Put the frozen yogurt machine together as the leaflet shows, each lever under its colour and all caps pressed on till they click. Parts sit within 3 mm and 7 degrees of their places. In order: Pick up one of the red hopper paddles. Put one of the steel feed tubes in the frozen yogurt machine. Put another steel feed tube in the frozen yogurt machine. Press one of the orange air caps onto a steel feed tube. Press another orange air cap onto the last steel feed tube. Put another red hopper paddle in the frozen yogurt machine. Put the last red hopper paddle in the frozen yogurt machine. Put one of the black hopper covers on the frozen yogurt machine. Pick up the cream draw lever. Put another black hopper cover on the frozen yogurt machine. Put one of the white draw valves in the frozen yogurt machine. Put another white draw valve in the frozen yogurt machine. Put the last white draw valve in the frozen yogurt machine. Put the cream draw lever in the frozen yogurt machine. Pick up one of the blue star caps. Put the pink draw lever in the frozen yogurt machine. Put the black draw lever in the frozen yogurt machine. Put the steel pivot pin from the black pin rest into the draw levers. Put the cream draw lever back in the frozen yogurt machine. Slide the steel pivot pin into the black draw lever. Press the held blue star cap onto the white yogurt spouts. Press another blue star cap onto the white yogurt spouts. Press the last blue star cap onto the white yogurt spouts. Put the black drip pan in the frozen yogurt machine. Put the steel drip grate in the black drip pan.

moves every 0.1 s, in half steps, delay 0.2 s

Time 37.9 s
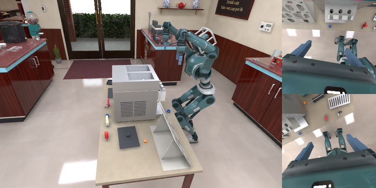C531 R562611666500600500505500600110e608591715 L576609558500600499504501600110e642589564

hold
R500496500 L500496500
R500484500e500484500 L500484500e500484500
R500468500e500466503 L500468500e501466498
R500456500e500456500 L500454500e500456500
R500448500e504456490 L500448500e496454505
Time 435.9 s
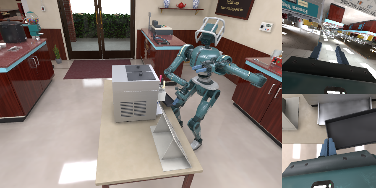C531 R583715561447583482467500594002e577669639 L598609523404515477524500403046e719626516

B508529471
B507526474
B506523477
B505520481
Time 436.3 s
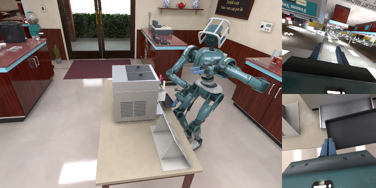C531 R580715555446583487477500597002e583669632 L591609515402515487513500401046e709626494

B504516484
B503513488
B502509492
B501504496
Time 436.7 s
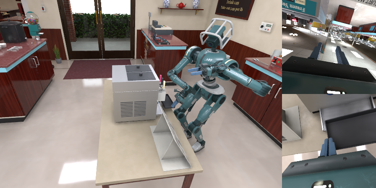C531 R578715552445583490483500599002e585669629 L586609512401515492508500400046e704626485

hold
hold
hold
hold
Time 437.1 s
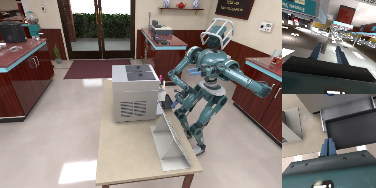C531 R578715552445583491484500599002e585669629 L585609511401515493507500400046e704626484

hold
hold
R484502494
R466506487
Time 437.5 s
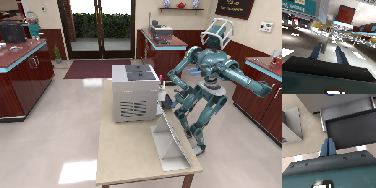C531 R578715552445583491484500599002e585669629 L585609511401515493507500400046e704626484

R449518480
R442530476500502500500
R450528481
R466518487
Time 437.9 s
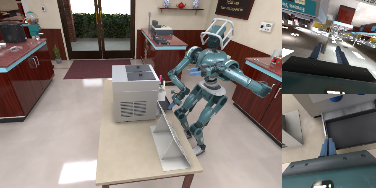C531 R569718548445583491484500599002e585668628 L585609511401515493507500400046e704626484

R484508494
R496502499
hold
hold
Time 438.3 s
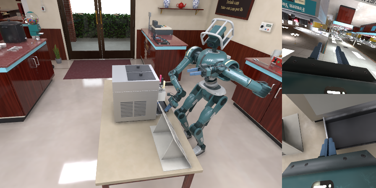C531 R563722546445583491485500599002e586668625 L585609511401515493507500400046e704626484

hold
R497500500
R494500500502500501500
R491500498
R490500496
R489500498
R490502499502500501500
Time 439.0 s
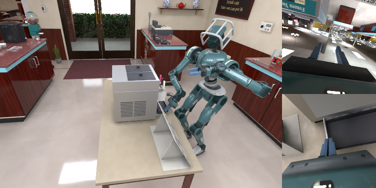C531 R562722545445583492485500599002e586667625 L585609511401515493507500400046e704626484

R490502499
R489500498
R489500498
R489502498
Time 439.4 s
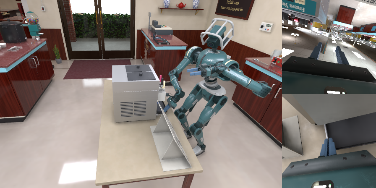C531 R559723545444583492485499599002e586667624 L585609511401515493507500400046e704626484

R489502498500500503500
R490502499
R491504498
R493506499502500501500
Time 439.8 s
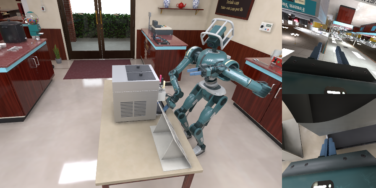C531 R557723545444582492485499599002e586667624 L585609511401515493507500400046e704626484

R494506500
R497510500
R500510500
R502512501
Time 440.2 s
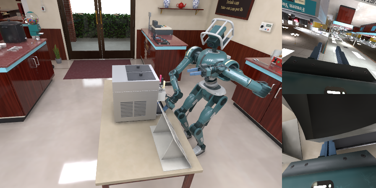C531 R555724544443582492485499599002e587667623 L585609511401515493507500400046e704626484

R502512501
R500510500
R500506500
hold
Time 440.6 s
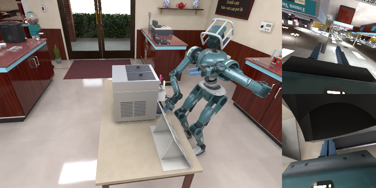C531 R555727545443582492485499599002e588667623 L585609511401515493507500400046e704626484

hold
R500504500
R500502500500502500515
R500502500500500500512
hold
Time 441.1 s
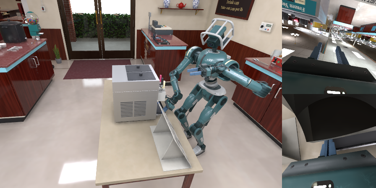C531 R555727544443582492485499599004e588667623 L586609511401515493507500400046e704626484

hold
R503498500
R510486501
R517472504
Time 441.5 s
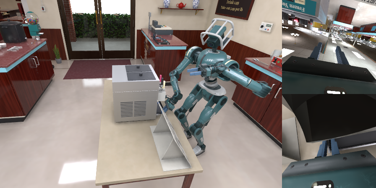C531 R555727544443582492485499599014e588668623 L585609511401515493507500400046e704626484

R519464514500502500500
R519462527
R510464556500502503500
R498472588e458504582
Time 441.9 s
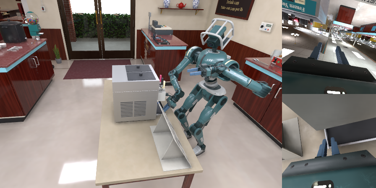C531 R560720548443582492485499599014e585667627 L585609511401515493507500400046e704626484

R487480610502504504500e455502601
R480484621500504506510e463502610
R478488624500504506500e471498615
R476490625500504506500e481492616
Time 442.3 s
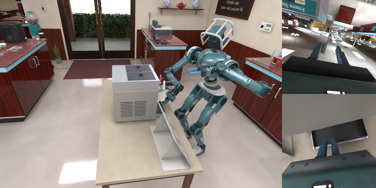C531 R557714570440580493487499599016e576668648 L585610511401515493507500400046e704626484

R475494624500504506500e489488617
R471496623502506507500e497484616
R469498624501506508500e507478617
R471498623501504508500e514470618
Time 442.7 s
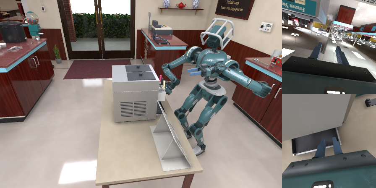C531 R552713597436577495490498599024e573666674 L585609511401515493507500400046e704626484

R471500623499504507500e524464616
R470500620499506507500e532460610
R469500621501506508500e537452604
R469500621501504508500
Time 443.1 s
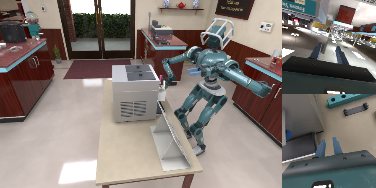C531 R545712623432573496494499600024e578658700 L585609511401515494507500400046e704626484

R469500621499504507500
R468500620499504507500
R468502620499504507500
R468504620499504507500
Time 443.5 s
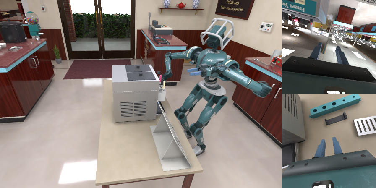C531 R538713650427569498497499600024e589646720 L585609511401515494507500400046e704626484

R468502620499504507500
R468502620499504507500
R469502619500504506500
R470502614500502506500
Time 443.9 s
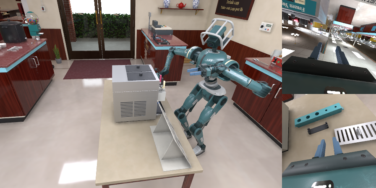C531 R530713677424565500500500600024e600633731 L586609511401515493507500400046e704626484

R475502600
R480502581500502503500
R486500556
R493500536
